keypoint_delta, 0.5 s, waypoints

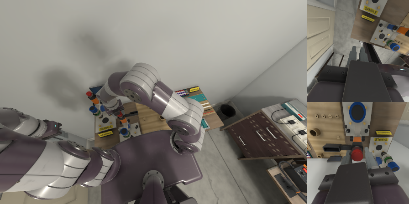R -221 614 277, 0 100 0, -89 0 -46, 41. L -435 510 109, 0 100 1, 91 0 41, 13. Base. Camera 926, 0 86 52, 100 0 0

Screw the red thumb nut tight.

R501501501464500481535499518 L500500500501500500501500500 B500500500
